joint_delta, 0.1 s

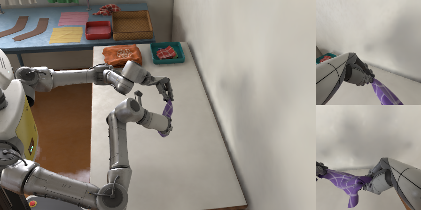R joints 71 38 -57 116 38 -93 119, 683 -6 281, 24 45 -86, 89 -45 1, 0, tips 17 41 135, 29 52 135, 6 54 136, -11 51 132. L joints 63 37 -40 111 30 -108 111, 725 134 310, 35 -34 -87, -71 -70 -1, 0, tips 18 -48 135, 28 -56 136, 6 -56 136, -11 -51 131. Torso joints 673. Base. Camera 498 -952 1288, 12 73 -68, 99 -14 2

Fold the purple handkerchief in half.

R488497488515462496551500t504527489i492487494m499491495r500500500 L550518465479562485490500t503475489i493516493m499510495r500500500 T499 B500500500
